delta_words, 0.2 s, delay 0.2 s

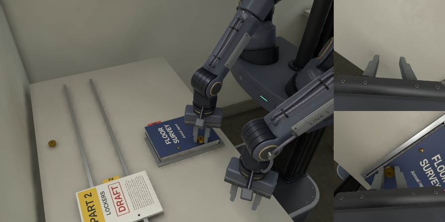R 110 716 703, 0 100 0, -99 0 14, 22. L 197 679 445, 0 100 1, -89 0 46, 46. Base. Camera 1510, 0 65 76, 100 0 0

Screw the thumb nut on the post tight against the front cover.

R right 1 down 1 cw 27 open 13 L right 0 B500500500
